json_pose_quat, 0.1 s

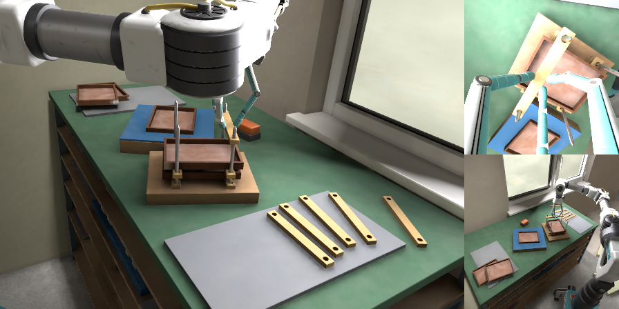R 428 -496 954, 0 0 -100, -52 85 0, 20, tips 0 -19 199, 11 9 198, -11 9 198. Base. Camera -362 -807 1290, 84 31 -44, 38 -92 8
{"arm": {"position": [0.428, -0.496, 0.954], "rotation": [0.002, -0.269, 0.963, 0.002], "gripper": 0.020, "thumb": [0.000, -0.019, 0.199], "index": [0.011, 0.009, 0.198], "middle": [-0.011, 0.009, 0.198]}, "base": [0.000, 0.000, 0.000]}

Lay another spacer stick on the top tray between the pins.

{"arm": {"position": [0.428, -0.496, 0.915], "rotation": [0.002, -0.269, 0.963, 0.001], "gripper": 0.005, "thumb": [0.000, -0.011, 0.197], "index": [0.008, 0.005, 0.197], "middle": [-0.009, 0.006, 0.197]}}
